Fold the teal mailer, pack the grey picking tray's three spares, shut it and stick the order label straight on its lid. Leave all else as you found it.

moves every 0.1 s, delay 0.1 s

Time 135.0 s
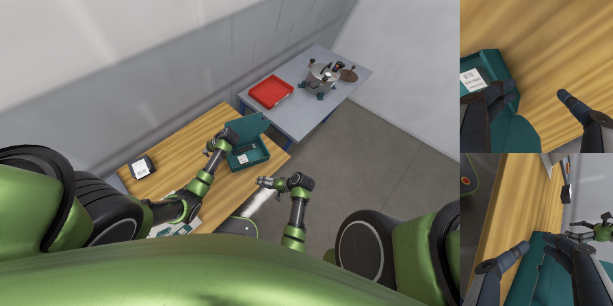C563 R543708310418550528453413516021t500480646i512518647m488518647e550653217 L474703349491600500401491507065t500542645i512460646m488460647e457653271

L434480502488501513500
L435478506489498512500
L436476508489496511500
L436474511490494511500
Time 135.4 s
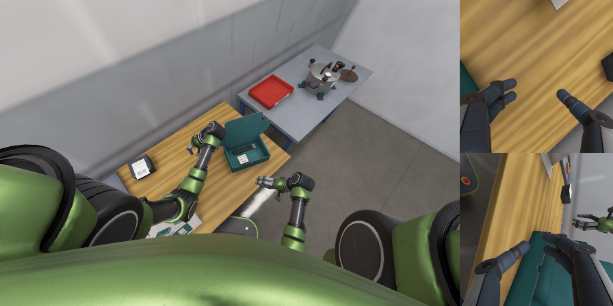C563 R543708310418550528453413516021t500480646i512518647m488518647e550653217 L452697349477596487403479510064t500541645i512461646m488461647e455653274

L436473513491493511500
L436474513491492509500t500499500
L435476512491492507500
L433481509491493504500
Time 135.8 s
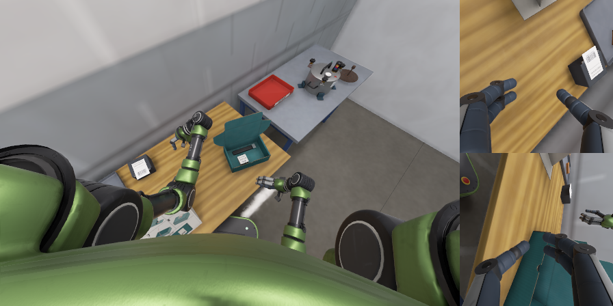C563 R543708310418550528453413516021t500480646i512518647m488518647e550653217 L431688354469591474405469505063t500541645i512461646m488461647e452650283

L431486505492494501500
L430493500492496498500
L429498496493498495500
L429503492494499493500
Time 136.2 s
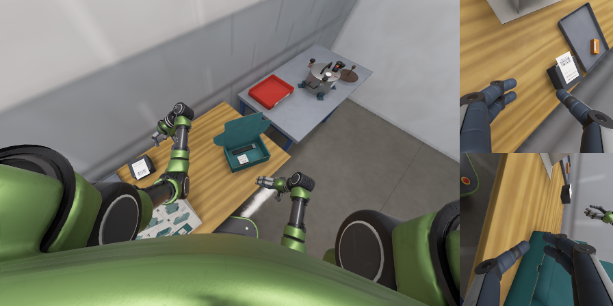C563 R543708309418550528453413516021t500480646i512518647m488518647e550653217 L408684355471588462405469502063t500540645i512461646m488461647e445647290

L430507489495500491500
L431512486497501489500t500499500i500501500m500501500
L433516483499502488500
L435519479501503488500
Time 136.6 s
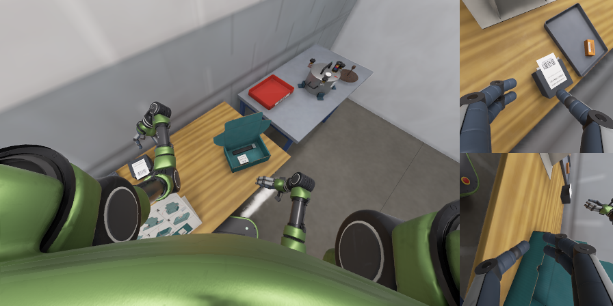C563 R543708309418550528453413516021t500480646i512518647m488518647e550653217 L385687352481588457402481503062t500540645i512461646m488461647e435645292

L437521476504503488500
L439523472506503488500
L440524470509503488500
L441525468511502489500
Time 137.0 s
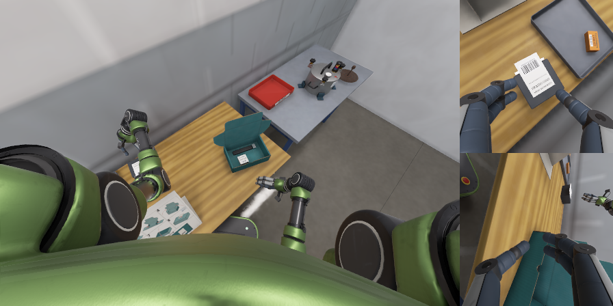C563 R543708309418550528453413516021t500480646i512518647m488518647e550653217 L364694344493592461400495506061t500540645i512461646m488461647e426645289

L442526466512502490500
L444524463514501492500
L446522460515500494500
L448517456517498497500
